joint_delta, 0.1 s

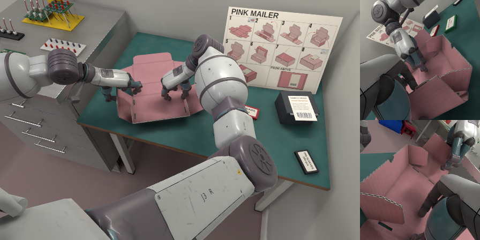R joints 55 34 -45 69 88 -83 -95, 707 -219 23, 11 3 -99, -34 94 0, 24, tips 21 24 153, 23 83 154, 9 55 82. L joints 55 35 -68 105 41 -45 3, 632 -44 71, 24 -7 -97, -46 87 -18, 38, tips 23 -17 139, 23 -95 140, 9 -55 93. Torso joints 549. Base. Camera 103 -372 740, 56 12 -82, 21 -98 0

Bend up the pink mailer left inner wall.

R501496499493500500494485t500508499i500501500m500501499 L516466497477495461512493t500494499i500500500m500501500 T498 B500500499
